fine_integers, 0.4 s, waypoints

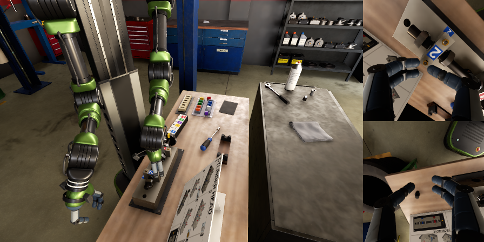R 442 -432 942, 0 1 -100, -43 90 1, 35, tips 0 -27 146, 12 25 147, -12 25 147. L 462 -153 928, 16 -7 -98, -88 43 -18, 13, tips 0 16 130, 12 -15 131, -12 -15 130. Base. Camera 907 -402 1599, -59 52 -62, 68 73 -2
44155,-43188,94173,-6847,30650,100,3453,0,-2659,14558,1152,2506,14669,-1151,2502,14668,46172,-15264,92796,-16049,25721,-2296,1349,0,1570,12958,1152,-1521,13123,-1152,-1457,13048,0,0,0

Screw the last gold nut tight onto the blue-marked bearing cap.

44163,-43197,94164,-6847,30652,96,3475,0,-2708,14582,1151,2516,14664,-1151,2512,14663,45530,-15021,92807,-25967,14652,-1231,1370,0,1592,12969,1151,-1555,13109,-1152,-1431,13034,19,-7,-2
